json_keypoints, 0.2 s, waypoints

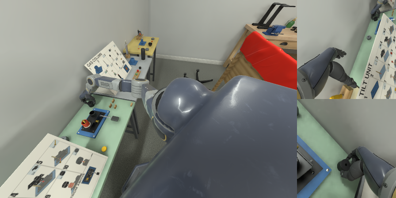R 690 -213 26, 1 0 -100, 82 57 0, 22, tips 15 20 124, 15 72 125, 7 44 70, -10 40 62, -21 39 56. L 387 345 325, 0 0 -100, -94 35 0, 96, tips 15 12 123, 21 -106 124, 4 -106 125, -13 -107 122, -28 -104 102. Base. Head -57 50. Camera 75 -64 624, 34 -54 -77, -84 -54 0
{"right": {"points": [689.4, -212.7, 146.3, 673.1, -225.4, 26.2, 707.8, -201.1, 26.4], "thumb": [15.1, 20.2, 124.1], "index": [15.1, 71.5, 125.1], "middle": [6.6, 43.7, 70.5], "ring": [-9.6, 40.5, 62.3], "little": [-20.9, 39.5, 56.2]}, "left": {"points": [387.1, 344.8, 444.6, 332.6, 365.1, 324.6, 441.5, 325.0, 324.6], "thumb": [15.1, 12.0, 123.1], "index": [21.1, -105.7, 124.2], "middle": [4.0, -106.2, 125.3], "ring": [-12.5, -106.9, 121.5], "little": [-28.1, -104.4, 102.2]}, "base": [0.0, 0.0, 0.000], "head": [-1.003, 0.876]}

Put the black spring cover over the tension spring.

{"right": {"points": [689.4, -212.7, 146.4, 679.0, -221.2, 26.3, 701.8, -205.2, 26.4], "thumb": [16.0, 32.8, 121.5], "index": [16.3, 58.1, 122.4], "middle": [6.6, 43.6, 68.2], "ring": [-9.6, 40.5, 59.5], "little": [-20.9, 39.5, 54.6]}, "left": {"points": [387.2, 344.9, 444.6, 332.7, 365.0, 324.6, 441.6, 324.9, 324.6]}, "head": [-1.002, 0.876]}
